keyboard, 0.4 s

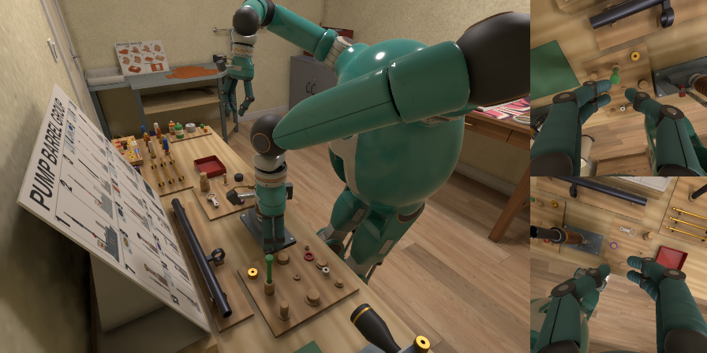R -90 287 823, -16 97 -18, -74 0 67, 23, tips 0 -20 145, 12 20 146, -12 19 146. L 4 433 435, -2 100 -1, -14 1 99, 18, tips 0 17 145, 12 -18 146, -12 -18 146. Base. Camera 617, -1 54 84, 100 1 0

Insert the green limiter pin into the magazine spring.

R> a10 r3 w17 k1 q1 L> a4 f16 s2 i1 l1 z2 thumb 0 2 1 index 0 -2 1 middle 0 -1 1
